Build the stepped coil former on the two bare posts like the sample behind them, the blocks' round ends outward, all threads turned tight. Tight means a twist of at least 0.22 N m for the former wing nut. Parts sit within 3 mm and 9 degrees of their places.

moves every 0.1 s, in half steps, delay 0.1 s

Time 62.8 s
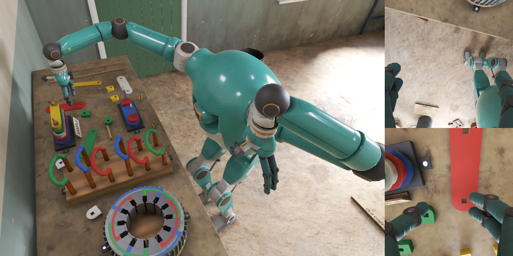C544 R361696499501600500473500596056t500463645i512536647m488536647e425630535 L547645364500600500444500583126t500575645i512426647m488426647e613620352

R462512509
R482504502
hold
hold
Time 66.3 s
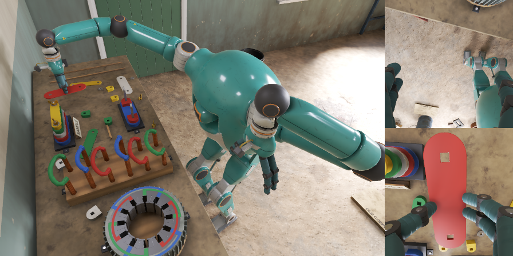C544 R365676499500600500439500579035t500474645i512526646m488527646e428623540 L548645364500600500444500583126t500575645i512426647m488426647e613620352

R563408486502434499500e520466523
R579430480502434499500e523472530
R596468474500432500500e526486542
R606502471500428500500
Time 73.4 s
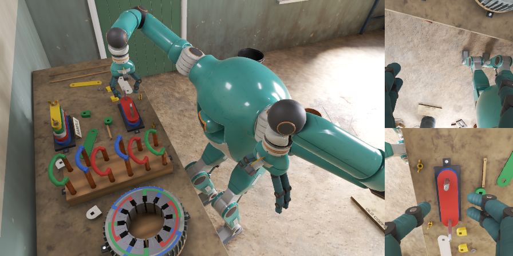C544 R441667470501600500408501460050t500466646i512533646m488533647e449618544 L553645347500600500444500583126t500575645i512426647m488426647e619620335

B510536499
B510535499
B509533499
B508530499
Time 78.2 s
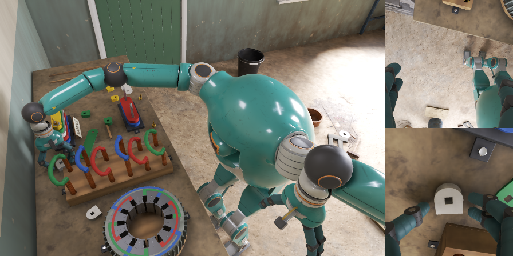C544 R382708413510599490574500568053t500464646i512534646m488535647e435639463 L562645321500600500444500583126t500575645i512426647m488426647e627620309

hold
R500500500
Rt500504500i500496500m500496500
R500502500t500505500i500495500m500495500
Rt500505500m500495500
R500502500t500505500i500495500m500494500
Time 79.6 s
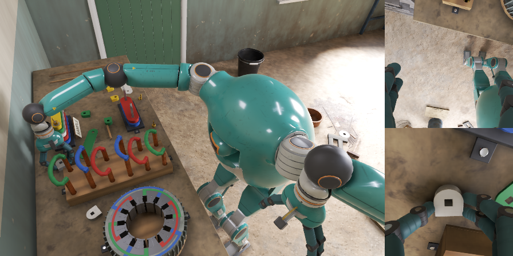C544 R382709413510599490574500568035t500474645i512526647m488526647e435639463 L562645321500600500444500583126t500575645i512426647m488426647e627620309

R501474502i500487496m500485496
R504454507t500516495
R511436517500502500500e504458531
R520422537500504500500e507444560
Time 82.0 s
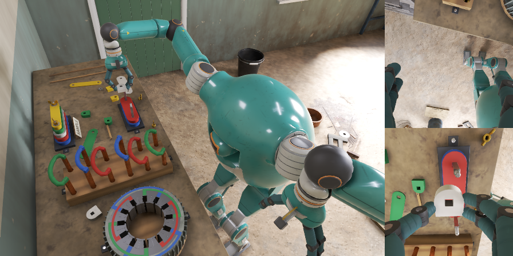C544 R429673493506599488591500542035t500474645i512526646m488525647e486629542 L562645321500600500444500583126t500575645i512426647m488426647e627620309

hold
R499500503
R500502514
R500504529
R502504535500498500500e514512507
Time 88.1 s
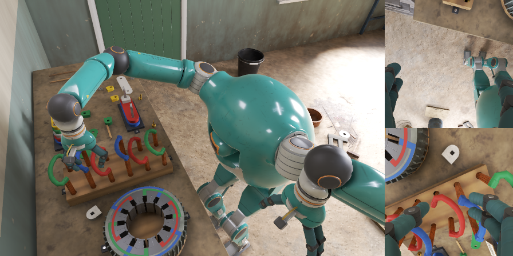C544 R427667373500600503402501482054t500464645i512535647m488535647e444617442 L562645321500600500444501583126t500575645i512426647m488426647e627620309

R497574439496438501500e507546449
R496598469496442501500e494552480
R498604489497450499500
R499598498497458499500
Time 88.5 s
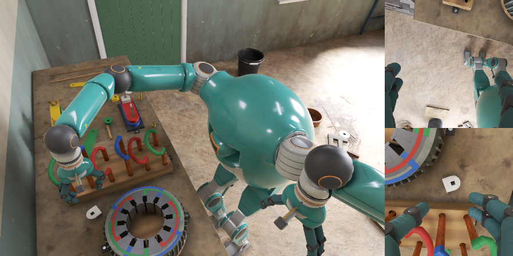C544 R427684362500600501419500441054t500464645i512535647m488535647e444628434 L562645321500600500444500583126t500575645i512426647m488426647e627620309

R500568500497472499500
R500540500499486498500
R500518500500494500500
R500506500
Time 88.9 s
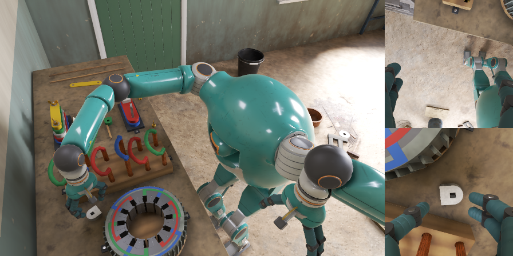C544 R427697362500600500431500427054t500464645i512535647m488535647e443634435 L562645321500600500444500583126t500575645i512426647m488426647e627620309

hold
hold
R497512499
R494526499
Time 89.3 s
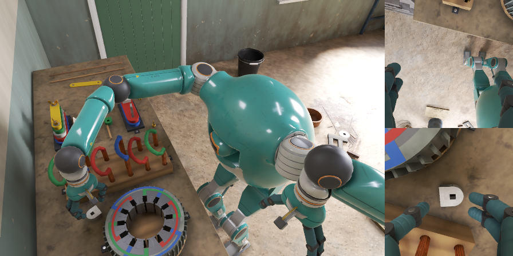C544 R427698362500600500431500427054t500464645i512535647m488535647e443634435 L562645321500600500444500583126t500575645i512426647m488426647e627620309

R493538500
R494540499
R497536499
R499528498
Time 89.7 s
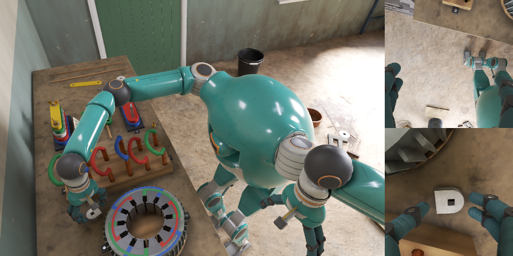C544 R426707362500600501431501427054t500464645i512535647m488535647e443639434 L562645321500600500444500583126t500575645i512426647m488426647e627620309

R500516500
hold
hold
hold
Rt500505500i500495500m500495500
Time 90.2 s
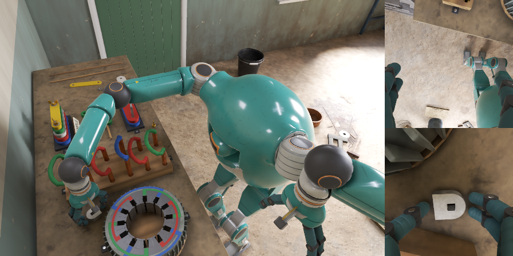C544 R426709362500600500431500427054t500464645i512535647m488535647e443640434 L562645321500600500444500583126t500575645i512426647m488426647e627620309

R500502500
Rt500505500i500495500m500495500
Rt500505500i500495500m500495500
Rt500505500i500495500m500495500
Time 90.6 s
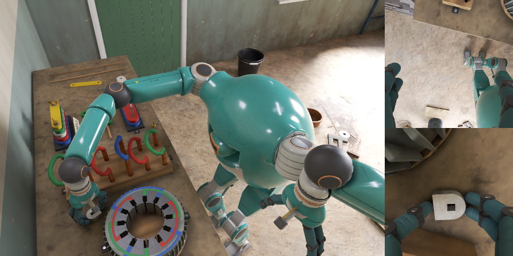C544 R426709362500600500431500427044t500470645i512530647m488530647e443640434 L562645321500600500444500583126t500575645i512426647m488426647e627620309

Rt500505500i500494500m500495500
Rt500500501i500494500m500495500
Rt500504499i500497499m500497499
Rt500511497i500493498m500493498
R500498500t500518495i500490497m500490497
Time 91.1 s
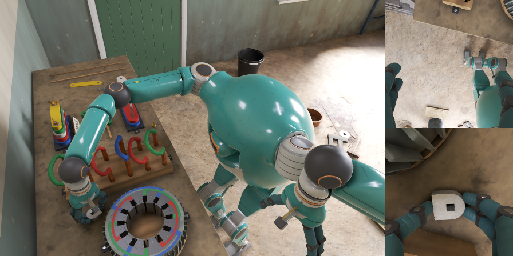C544 R426709362500600500431500427038t500471646i512526647m488526647e443640434 L562645321500600500444500583126t500575645i512426647m488426647e627620309

R500486500t500517495i500488497m500489497
R500470500500502500500t500517494i500487496m500487496
R500442500500512500500i500486496
R500416500500528500500
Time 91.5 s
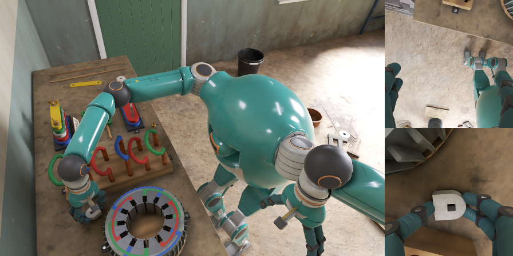C544 R426705362500600501430500428036t500473645i512526647m488526646e443637434 L562645321500600500444500583126t500575645i512426647m488426647e627620309

R500396500500552500500
R501394502500572500500
R501398502500582500500
R501408502502584499500
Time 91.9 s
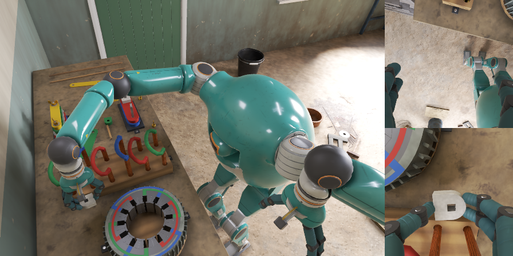C544 R426683362500600500407500463036t500473645i512526647m488526646e445625435 L562645321500600500444500583126t500575645i512426647m488426647e627620309

R500422507502580499500
R501438516500576500500e507458514
R504462538500576500500
R506482559500580500500
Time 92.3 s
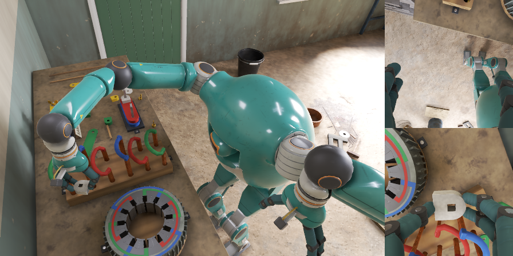C544 R426667364500600500402500521036t500473645i512526647m488526646e446617438 L562645321500600500445500583126t500575645i512426647m488426647e627620309

R507498570502582499500
R507500570502584499500
R507502568500586500500
R506500566500584500500e495480571
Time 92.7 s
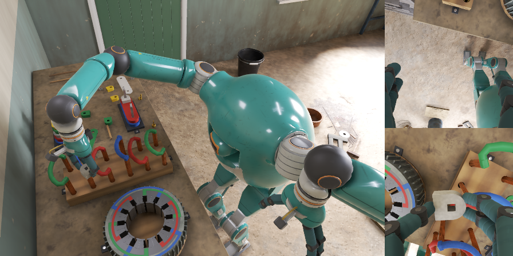C544 R428666379500600500433500574036t500473645i512526647m488526646e442614454 L562645321500600500444500583126t500575645i512426647m488426647e627620309

R506500566502584499500
R506500566501586497500
R508502565502586499500
R506500566500586500500
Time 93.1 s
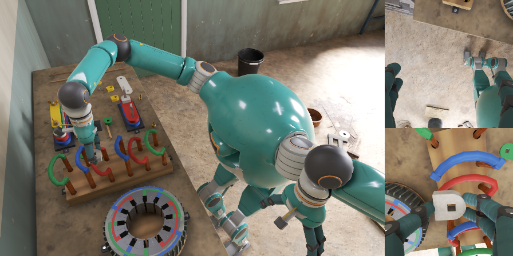C544 R429666393500600500489500599036t500473645i512526647m488526646e442611469 L562645321500600500444500583126t500575645i512426647m488426647e627620309

R507500563500584500500
R507500563502586499500e511490563
R507500563502584499500e514490560
R506500566500584500500e516496566
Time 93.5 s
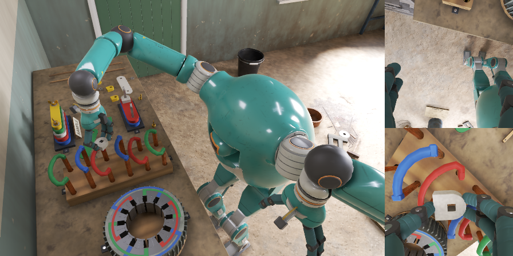C544 R431666407500600500550500587036t500473645i512526647m488526646e444609483 L562645321500600500444500583126t500575645i512426647m488426647e627620309

R506502566502584499500e517500564
R506500566501586497500
R507504568502586499500
R507506570500586500500
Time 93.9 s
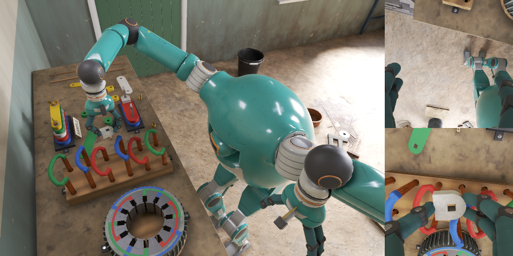C544 R432666421500600500591500541036t500473645i512526647m488526646e448610497 L562645321500600500444500583126t500575645i512426647m488426647e627620309

R507506570500586500500
R508508572502584499500
R507512575502584499500
R508512579500584500500
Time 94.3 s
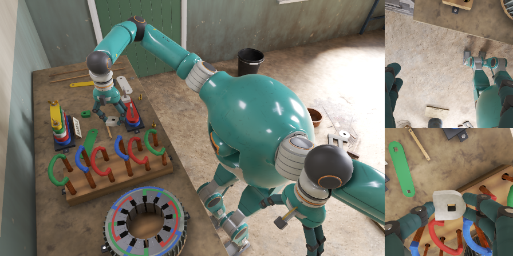C544 R434668437500600500598500479036t500473645i512526647m488526646e454615512 L562645321500600500444500583126t500575645i512426647m488426647e627620309

R508514586500584500500
R509514591502584499500
R510516593502576499500
R509514588500566500500
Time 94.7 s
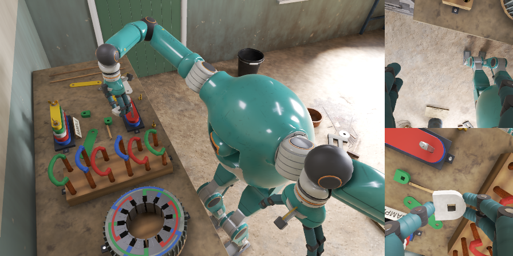C544 R436671456500600500567500426036t500473645i512526647m488526646e465623527 L562645321500600500444500583126t500575645i512426647m488426647e627620309

R508510565500546500500e542538544
R504506538502526499500e523524523
R501502516
R499502506502502499500
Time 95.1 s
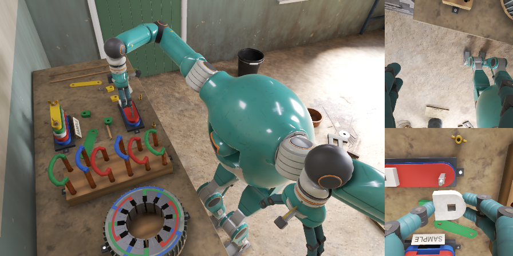C544 R437673468500600500542500409036t500473645i512526647m488526646e471628534 L562645321500600500444500583126t500575645i512426647m488426647e627620309

hold
hold
R508502509
R517502518
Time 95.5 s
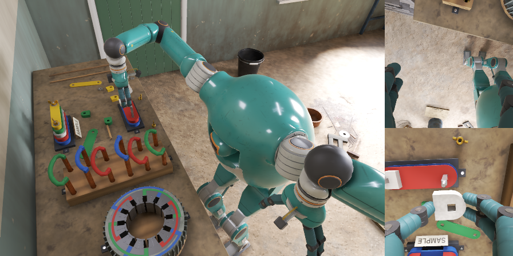C544 R437673469500600500542500409036t500473645i512526647m488526646e472628534 L562645321500600500444500583126t500575645i512426647m488426647e627620309

R521504524
R517506522
R511514512
R503522505
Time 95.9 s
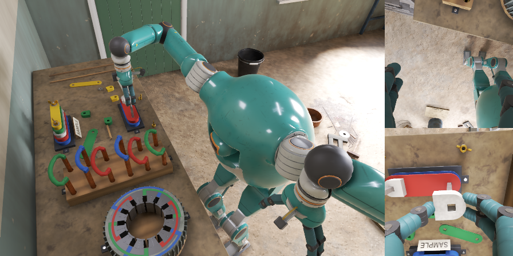C544 R441674473500600500542500409036t500473645i512526647m488526646e477631538 L562645321500600500445500583126t500575645i512426647m488426647e627620309

R500528500
R500528500
R500522500
R500516500e502506503
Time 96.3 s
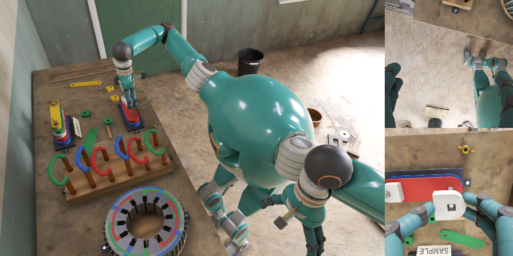C544 R441680474500600501542501409036t500473645i512526647m488526646e478631538 L562645321500600500444500583126t500575645i512426647m488426647e627620309

Re498510501
hold
hold
hold
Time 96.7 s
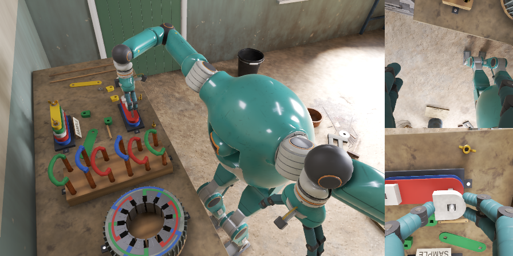C544 R441682474500600500542500409036t500473645i512526647m488526646e477632538 L562645321500600500445500583126t500575645i512426647m488426647e627620309

R500508500
R500520500
R500538500
R500548500
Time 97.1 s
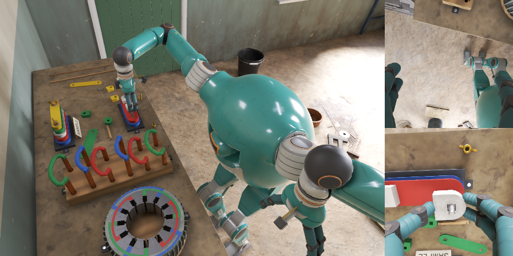C544 R441686474500600501542500409036t500473645i512526647m488526646e478632539 L562645321500600500444500583126t500575645i512426647m488426647e627620309

R500546500
R499536498
R499524498
R498516501
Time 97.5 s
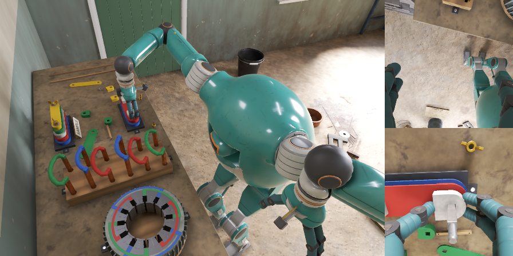C544 R441694474500600501542501409036t500473645i512526647m488526646e478631539 L562645321500600500444500583126t500575645i512426647m488426647e627620309

R498508501497502499500
hold
R499502498500500500500
hold
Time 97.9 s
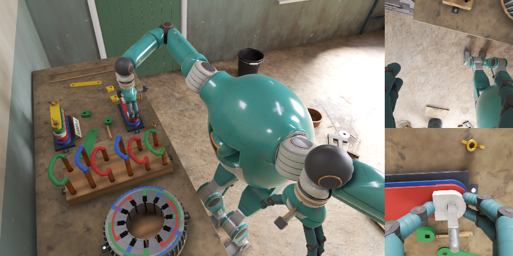C544 R441695474500600500542500409036t500473645i512526647m488526646e478631539 L562645321500600500444500583126t500575645i512426647m488426647e627620309

hold
Rt500513496i500490497m500491498
Rt500504499i500497499m500497499
R498500501t500499500i500501500m500501500
Rt500498500i500502500m500502500
Rt500497500i500503500m500503500
R500498500t500496500i500504500m500504500
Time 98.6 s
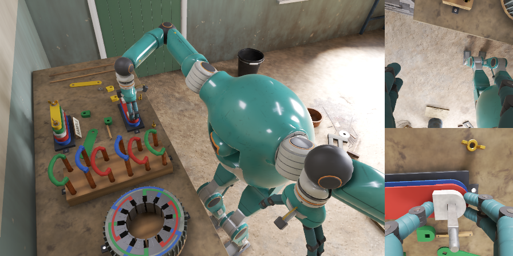C544 R441695474500600500542500409041t500471645i512529647m488528646e478631539 L562645321500600500444500583126t500575645i512426647m488426647e627620309

R500486500t500495500i500505500m500504500
R502468499m500503500
R500440500i500502500m500502500e496508498
R500416500
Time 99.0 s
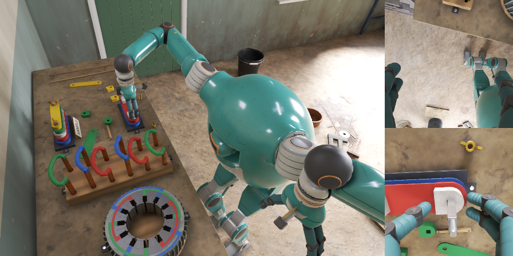C544 R441688474500600500542500409050t500466645i512533647m488532646e478632539 L562645321500600500444500583126t500575645i512426647m488426647e627620309

R500404500
R501408502
R501428502
R500456500
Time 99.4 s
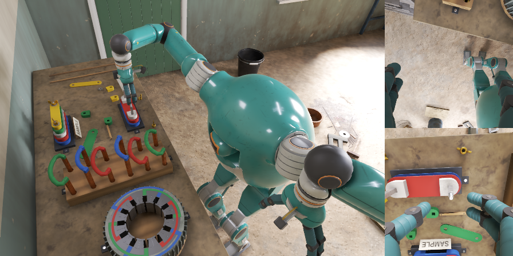C544 R441669474500600500542500409050t500466645i512533647m488532646e476630537 L562645321500600500444500583126t500575645i512426647m488426647e627620309

R500480500
R500494500
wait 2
B500499499
B500495495
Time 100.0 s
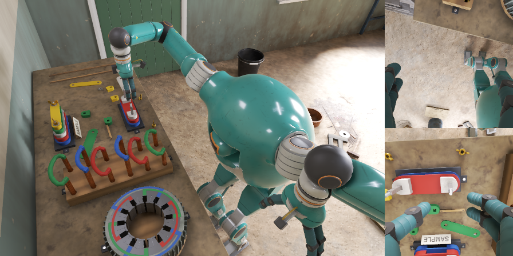C544 R441666474500600500541500409050t500466645i512533647m488532646e475630537 L562645321500600500445500583126t500575645i512426647m488426647e627620309

B500489490
B500484485
B499479481
B499475477
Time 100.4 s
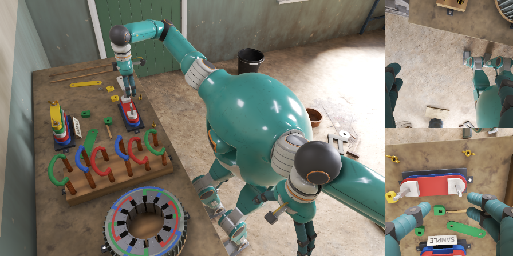C544 R440666482500600500538500408050t500466645i512533647m488532646e476630546 L555645326500600500447500585126t500575645i512426647m488426647e618620312

B499471473
B499468470
B498465467
B498464466
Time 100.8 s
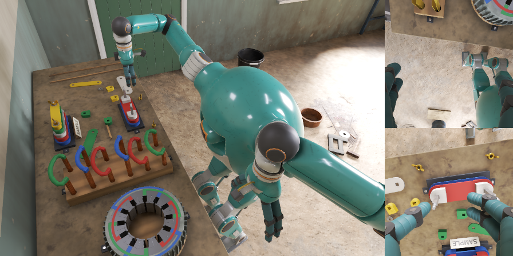C544 R438666504500600500531500405050t500466645i512533647m488532646e480630565 L539645338500600500455500589126t500575645i512426647m488426647e600620320

B498464466
B499464466
B499465466
B499465467
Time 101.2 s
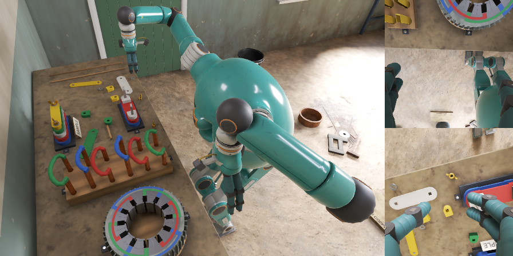C544 R438666530500600500521500402050t500466645i512533647m488532646e486630587 L522645355500600500464500593126t500575645i512426647m488426647e581620330

B498468470
B499472474
B499476478
B499481482
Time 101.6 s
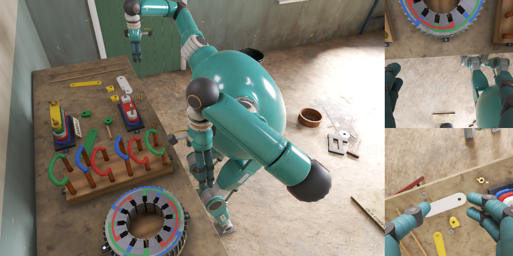C544 R440666553500600499512499401050t500466645i512533647m488532646e492630604 L509645371500600500472501596126t500575645i512426647m488426647e566620340

B500486486
B500491491
B500496496
hold
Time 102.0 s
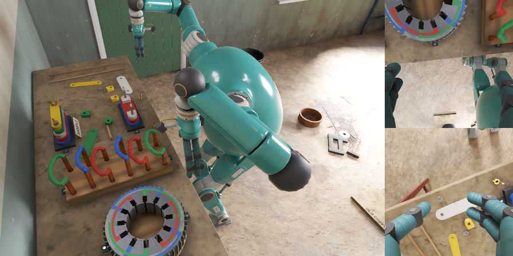C544 R442666562500600500508500400050t500466645i512533647m488532646e495630610 L503645378500600500476501597126t500575645i512426647m488426647e561620344

hold
R492508496500490500500t500502500i500498500m500499500
R482520495500476500500t500510499i500492499m500492499
R472532490500454500500t500504500i500497500m500497500
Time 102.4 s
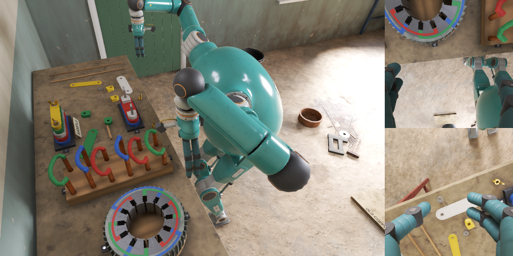C544 R441667561500600500514500401049t500467645i512532647m488532646e494629609 L503645377500600500476500597126t500575645i512426647m488426647e561620344

R465542485500434500500t500513497i500490498m500489498
R464542483500424500500t500497501i500502501m500502501
R467540486499420503500t500495501
R468536488499418503500i500505501
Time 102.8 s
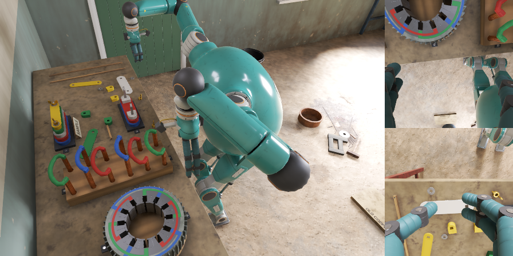C544 R433676558501600500559499419036t500474644i512527646m488526646e488626607 L503645378500600500476500597126t500575645i512426647m488426647e561620344

R470534489500418500500m500503500
R469534487500418500500
R469536487499418503500
R469538487499418503500
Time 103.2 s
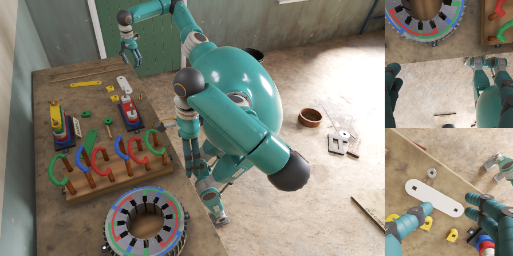C544 R427684556501600500594499467045t500469645i512530647m488530647e482624605 L503645378500600500476500597126t500575645i512426647m488426647e561620344

R468538488499418503500
R464540486500420500500
R463542484500426500500
R469536487498446501500
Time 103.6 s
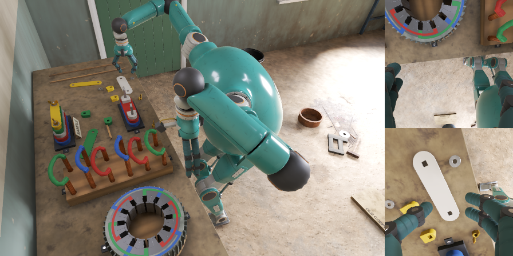C544 R420693553501600500597499526045t500468645i512530647m488531646e474622601 L503645378500600500476500597126t500575645i512426647m488426647e561620344

R477524491499466503500e481492486
R489512495499484503500
R496502498
R501502502500500500500
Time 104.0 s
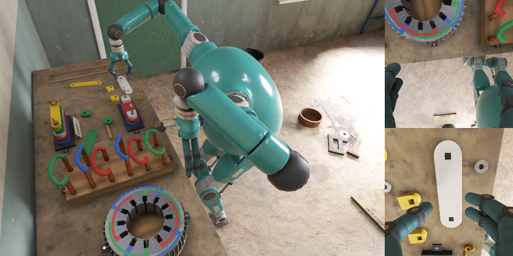C544 R416697551500600500589500546045t500468645i512530647m488531646e471621599 L503645378500600500476500597126t500575645i512426647m488426647e561620344

hold
hold
R501512502
R499528503
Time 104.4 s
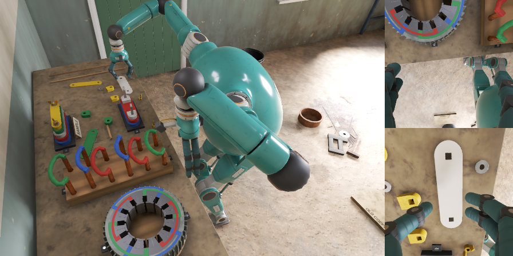C544 R416698551499600500589501546045t500468645i512530647m488531646e471622599 L503645378500600500476500597126t500575645i512426647m488426647e561620344

R499540503
R499544503
R501540502
R500530500
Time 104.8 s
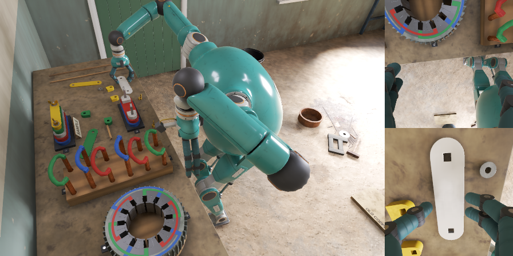C544 R416707552500600500589500547045t500468645i512530647m488531646e469623598 L503645378500600500476500597126t500575645i512426647m488426647e561620344

R500516500
hold
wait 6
Rt500505500i500495500m500495500
R499498503
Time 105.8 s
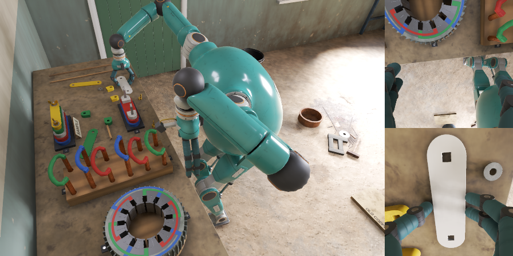C544 R416709552500600500589500547045t500469645i512530647m488530646e469623598 L503645378500600500476500597126t500575645i512426647m488426647e561620344

Ri500495500m500495500
R500498500t500499500i500495500m500495500
Ri500495500m500495500
Ri500495500m500495500
